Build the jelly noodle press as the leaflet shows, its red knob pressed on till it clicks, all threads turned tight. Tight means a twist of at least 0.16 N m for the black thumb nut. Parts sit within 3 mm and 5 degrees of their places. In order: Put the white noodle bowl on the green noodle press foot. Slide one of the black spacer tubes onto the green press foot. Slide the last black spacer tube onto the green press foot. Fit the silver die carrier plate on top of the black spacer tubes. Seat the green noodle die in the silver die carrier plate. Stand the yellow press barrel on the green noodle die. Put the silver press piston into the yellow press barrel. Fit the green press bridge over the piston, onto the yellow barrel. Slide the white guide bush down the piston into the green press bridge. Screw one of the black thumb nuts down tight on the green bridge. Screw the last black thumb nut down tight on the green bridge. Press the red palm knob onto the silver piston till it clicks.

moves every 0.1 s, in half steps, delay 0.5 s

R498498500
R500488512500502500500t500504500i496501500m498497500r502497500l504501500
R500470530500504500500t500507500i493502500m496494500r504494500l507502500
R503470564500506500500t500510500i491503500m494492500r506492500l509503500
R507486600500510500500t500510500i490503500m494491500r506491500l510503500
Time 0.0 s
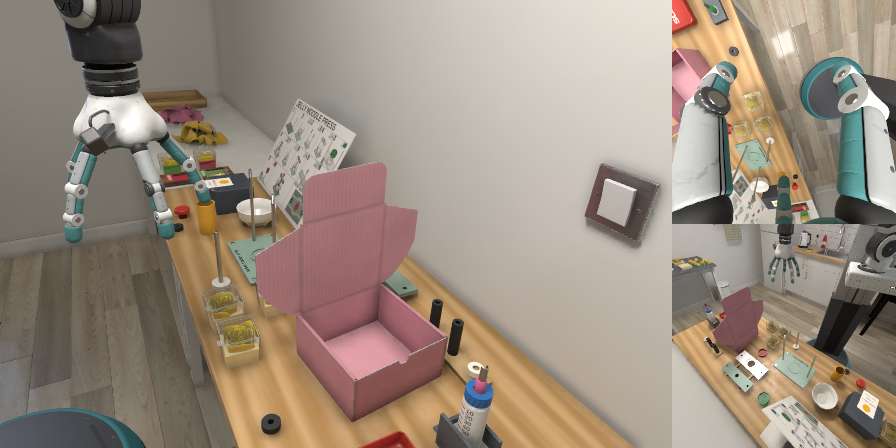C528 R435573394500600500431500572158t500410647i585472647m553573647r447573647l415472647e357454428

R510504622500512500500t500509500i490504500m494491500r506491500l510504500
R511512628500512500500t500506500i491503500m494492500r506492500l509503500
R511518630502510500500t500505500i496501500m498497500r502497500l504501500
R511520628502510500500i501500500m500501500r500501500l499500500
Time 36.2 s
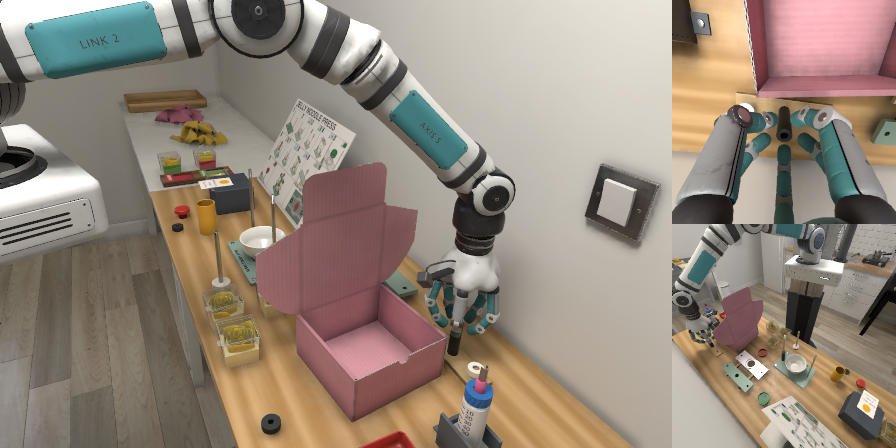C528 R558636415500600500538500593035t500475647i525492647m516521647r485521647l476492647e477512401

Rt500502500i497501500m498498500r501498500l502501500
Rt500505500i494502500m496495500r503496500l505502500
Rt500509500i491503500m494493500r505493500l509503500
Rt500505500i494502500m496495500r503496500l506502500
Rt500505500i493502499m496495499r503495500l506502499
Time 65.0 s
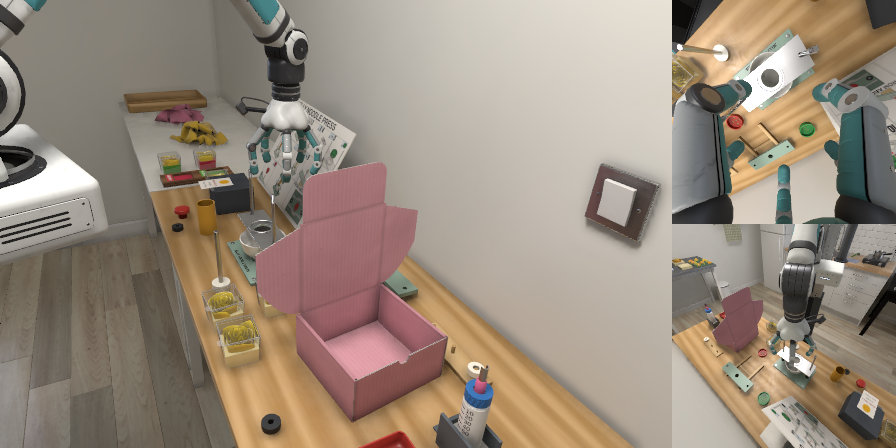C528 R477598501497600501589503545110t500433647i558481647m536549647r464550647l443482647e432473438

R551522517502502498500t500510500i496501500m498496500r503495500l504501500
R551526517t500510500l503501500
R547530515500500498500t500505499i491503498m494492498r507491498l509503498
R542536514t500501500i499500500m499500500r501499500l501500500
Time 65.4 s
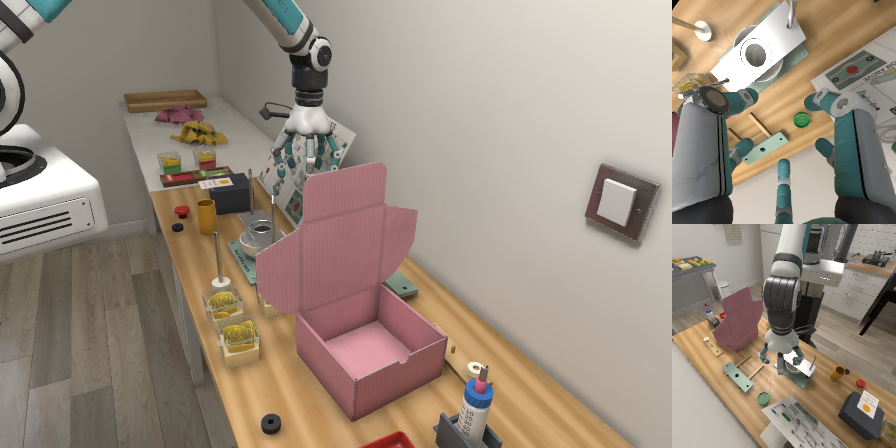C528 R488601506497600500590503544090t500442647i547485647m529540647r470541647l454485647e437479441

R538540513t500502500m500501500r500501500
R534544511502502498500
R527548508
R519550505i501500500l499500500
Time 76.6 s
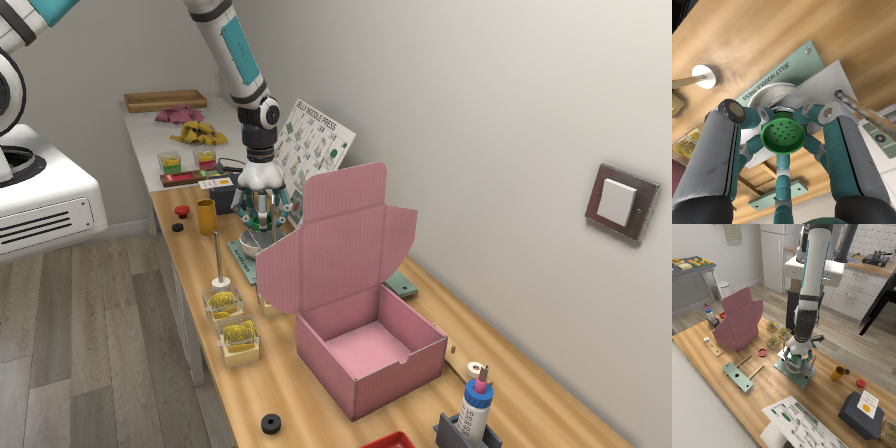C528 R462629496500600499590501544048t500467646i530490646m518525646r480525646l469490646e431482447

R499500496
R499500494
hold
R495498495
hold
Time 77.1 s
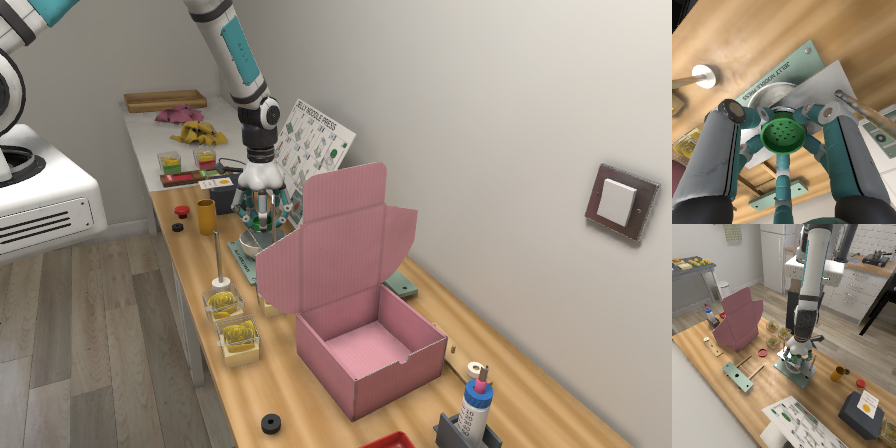C528 R462629496500600499590501544048t500467646i530490646m518525646r480525646l469489646e431483448

R495500497m494489495r507490496l515505494
R497502496
R497504496
hold
hold
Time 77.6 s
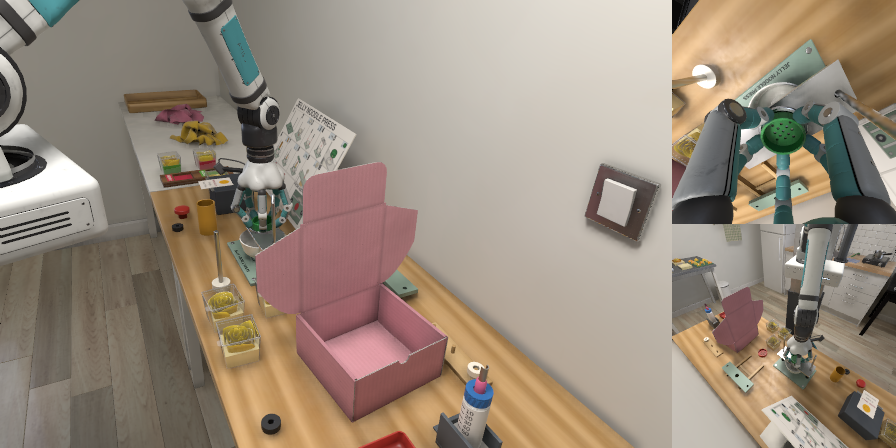C528 R461629495500600499590501544048t500467646i530490646m518525646r480525646l469490646e431482447

R497502496
R496500499
hold
R496500499
R498498498
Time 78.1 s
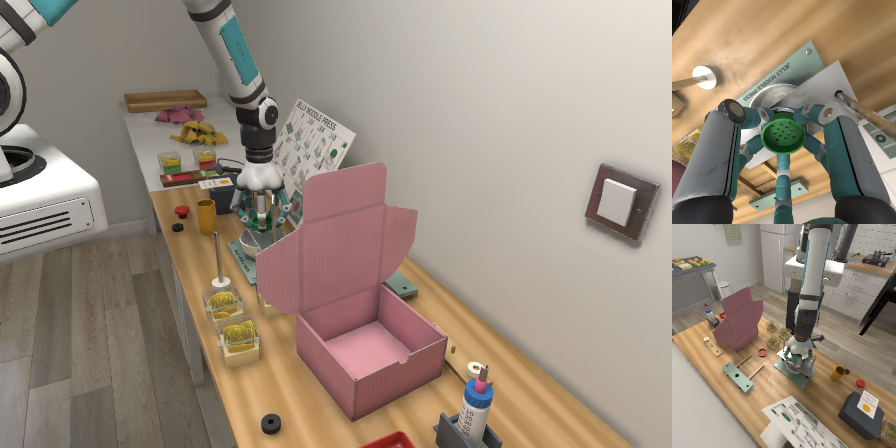C528 R461629495500600500590500544049t500468646i530490646m519526646r480526646l469490646e431482447

R500500498i487503495m494488495r508489495
R500502498
R500504498
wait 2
R500502502
R501502504
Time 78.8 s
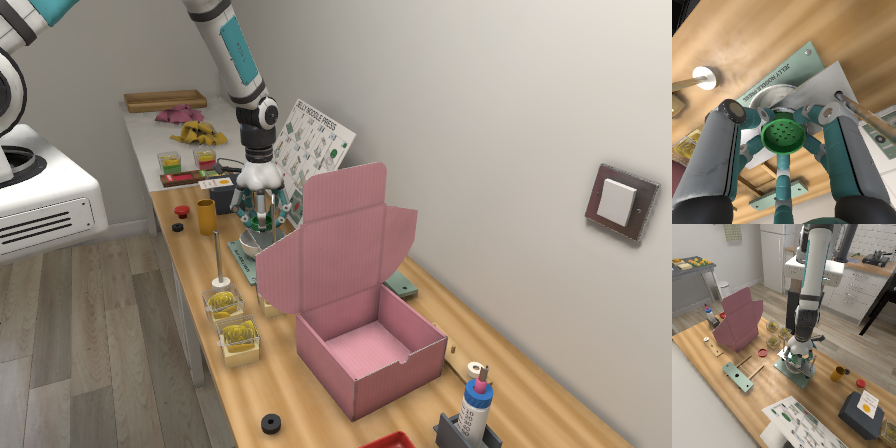C528 R461629496500600499590500544049t500468646i530490646m519526646r480526647l469490646e430482448

hold
R501498504
R502498500
R502500500
R500502498
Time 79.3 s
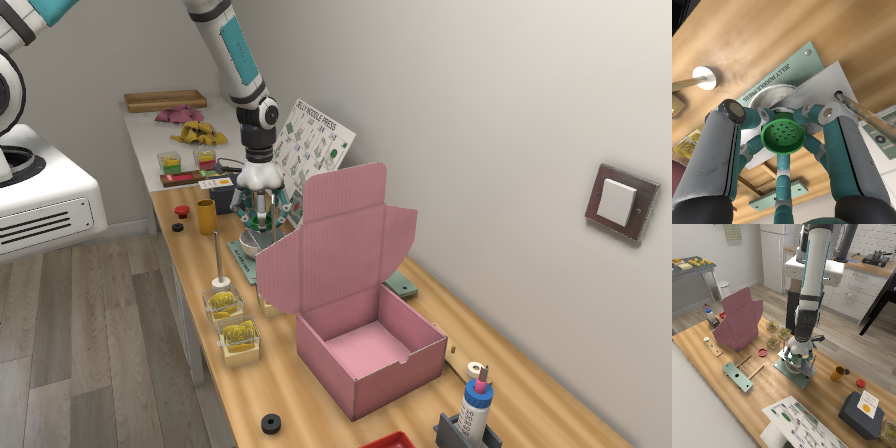C528 R461629496500600499590501544049t500468646i530490646m519526646r480526647l469490646e431482448

hold
R500504498
R502502500
R504500501
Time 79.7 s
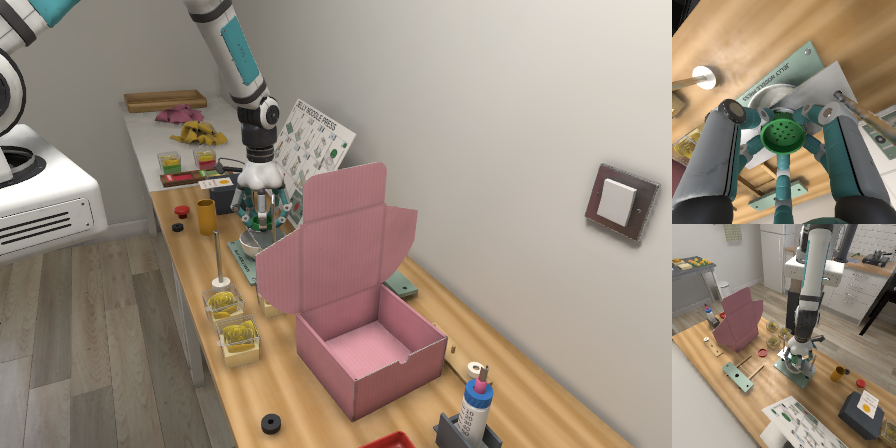C528 R461629496499600499590501544049t500468646i530490646m519525646r480526647l469490646e431483448

hold
R504500499
R504498499
hold
R502500498
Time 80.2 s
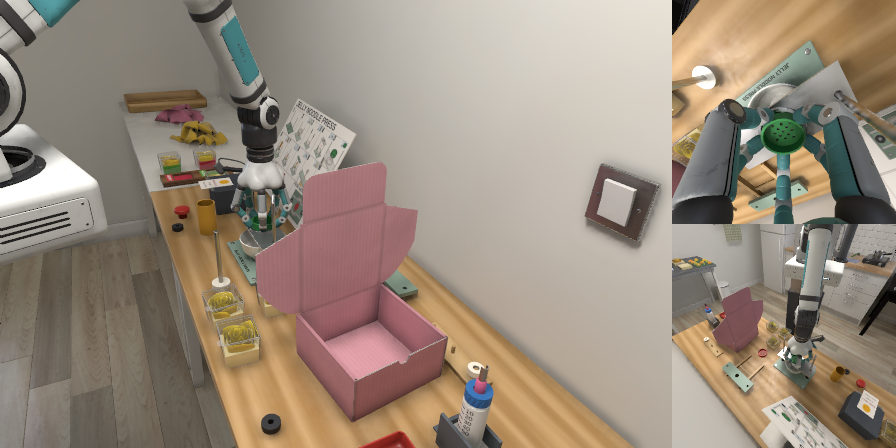C528 R461629496499600499590501544048t500468646i530490646m519525646r480526647l469490646e431483448

R502502498
hold
R502504498i488504495m493490495r507489494l515503493
R504502497
R505500495
hold
R503498495
R501496496
R501498496
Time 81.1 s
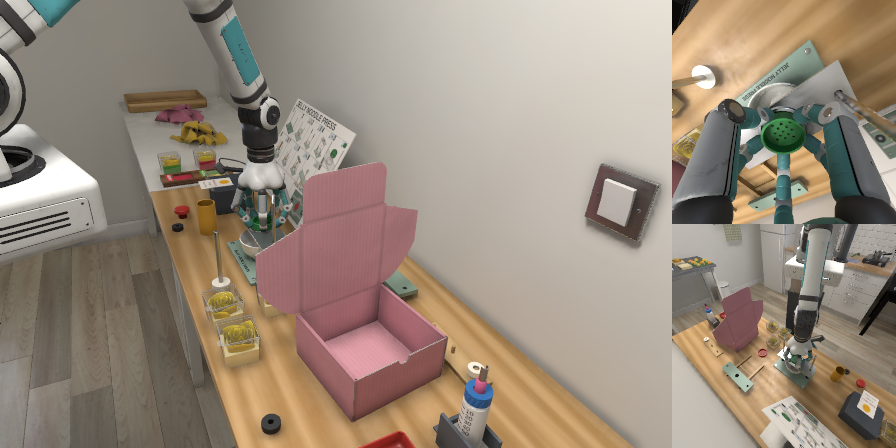C528 R461629496499600499590501544048t500467646i530490646m519525646r481526646l469490646e431483448

R502502498
R502504498
R499506496
hold
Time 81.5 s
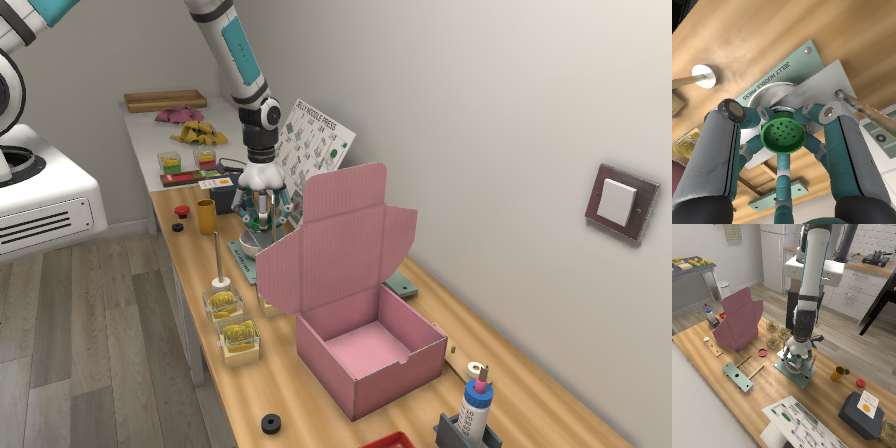C528 R462629496499600500590501544048t500467646i530490646m519525646r481525646l469490645e431482447

R499504496
R497502494
hold
Rt499511495i487504496r507490496l515504494
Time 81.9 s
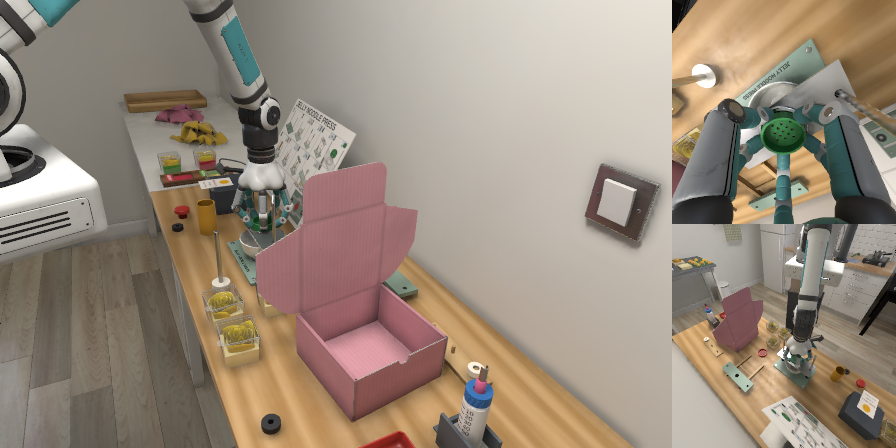C528 R462629495499600500590501544048t500467646i530490646m519525646r481525646l469489645e431482447

R499504494
R499506496
R499506494
R495504493
R493502493
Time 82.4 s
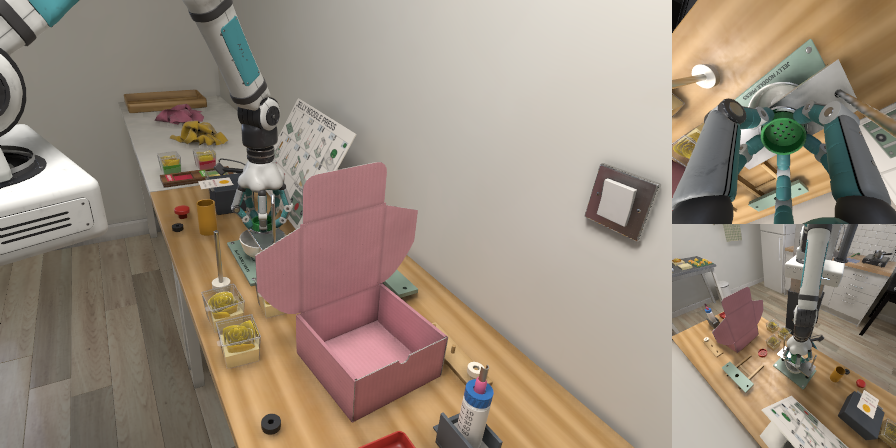C528 R462629495500600500590500544048t500467645i530490646m519525646r481526646l469490645e431482447

hold
R493500497
hold
R493500495
R496498499
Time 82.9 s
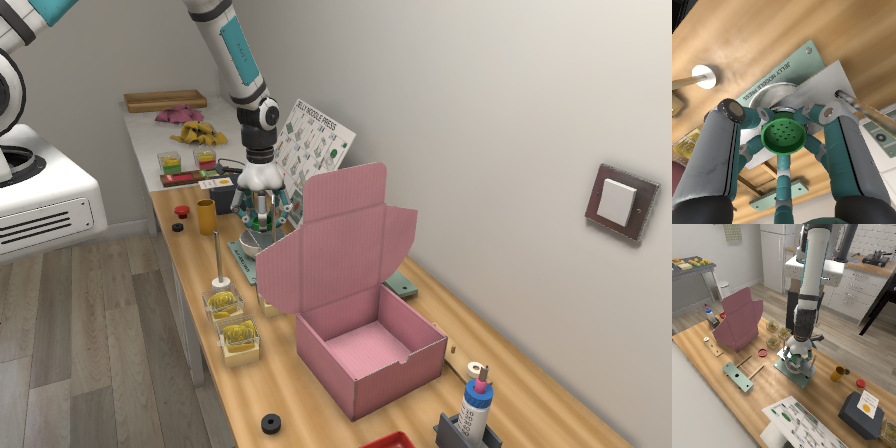C528 R461629495500600500590500544048t500468645i530491646m519526646r481526646l469490645e431482447

hold
R498502500
R498504498
R498506498
